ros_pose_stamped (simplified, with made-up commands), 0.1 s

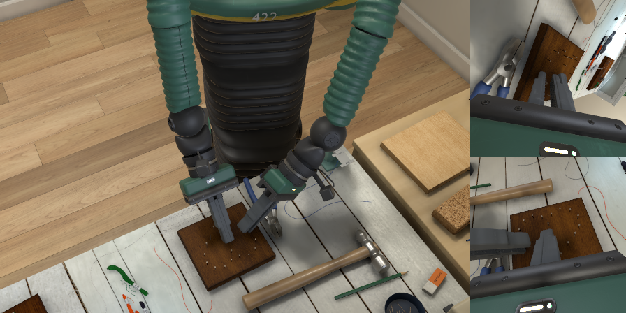R 640 -121 785, 65 25 -72, 37 -93 1, 0. L 621 -76 790, 35 -64 -68, 43 -54 72, 12. Camera 1181 -147 1780, -60 5 -80, 8 100 0
right_pose: {position: {x: 0.6402, y: -0.1210, z: 0.7847}, orientation: {x: -0.909, y: -0.179, z: -0.371, w: 0.066}}
right_gripper: {position: 0.0000}
left_pose: {position: {x: 0.6211, y: -0.0765, z: 0.7899}, orientation: {x: 0.874, y: 0.280, z: 0.074, w: 0.390}}
left_gripper: {position: 0.0117}

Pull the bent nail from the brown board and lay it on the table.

right_pose: {position: {x: 0.6390, y: -0.1213, z: 0.7726}, orientation: {x: -0.914, y: -0.179, z: -0.359, w: 0.067}}
right_gripper: {position: 0.0001}
left_pose: {position: {x: 0.6255, y: -0.0795, z: 0.7856}, orientation: {x: 0.874, y: 0.280, z: 0.074, w: 0.390}}
left_gripper: {position: 0.0029}
